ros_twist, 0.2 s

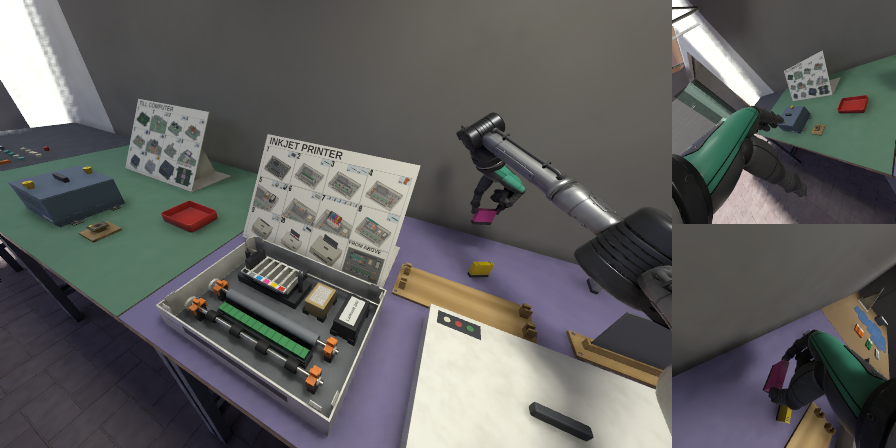R 549 -603 145, 1 -1 -100, -30 -95 1, 29, tips 15 15 124, 15 74 125, 6 44 63, -10 42 56, -22 42 51. L 532 395 375, 34 1 -94, -94 -1 -34, 96, tips 15 12 123, 21 -106 124, 4 -106 125, -13 -107 122, -28 -104 102. Base. Camera 170 -30 439, 77 -30 -56, -32 -94 6

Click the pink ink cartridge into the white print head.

right_twist: {linear: {x: 0.000, y: 0.001, z: 0.012}, angular: {x: 0.00, y: 0.00, z: 0.00}}
right_gripper: {position: 0.014}
right_thumb: {thumb_x: 0.000, thumb_y: 0.000, thumb_z: 0.000}
right_index: {index_x: 0.000, index_y: 0.000, index_z: 0.000}
right_middle: {middle_x: 0.000, middle_y: 0.000, middle_z: 0.000}
right_ring: {ring_x: 0.000, ring_y: 0.000, ring_z: 0.000}
right_little: {little_x: 0.000, little_y: 0.000, little_z: 0.000}
left_twist: {linear: {x: 0.000, y: 0.000, z: 0.000}, angular: {x: 0.00, y: 0.00, z: 0.00}}
left_gripper: {position: 0.096}
left_thumb: {thumb_x: 0.000, thumb_y: 0.000, thumb_z: 0.000}
left_index: {index_x: 0.000, index_y: 0.000, index_z: 0.000}
left_middle: {middle_x: 0.000, middle_y: 0.000, middle_z: 0.000}
left_ring: {ring_x: 0.000, ring_y: 0.000, ring_z: 0.000}
left_little: {little_x: 0.000, little_y: 0.000, little_z: 0.000}
cmd_vel: {linear: {x: 0.000, y: 0.000}, angular: {z: 0.00}}
